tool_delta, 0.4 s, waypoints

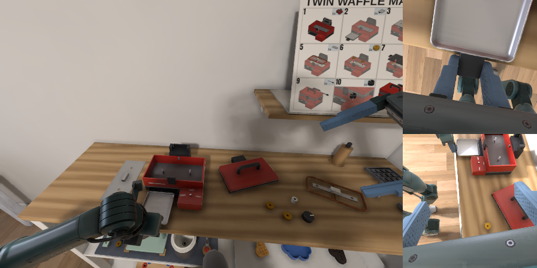R 233 164 179, -72 66 20, 3 -26 96, 110. L -158 499 204, 2 97 25, 100 1 -9, 29. Base. Head 4 36. Camera 521, 0 58 81, 100 0 0

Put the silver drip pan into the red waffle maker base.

R500500500 L510499504500498500472 B500500500 E500501
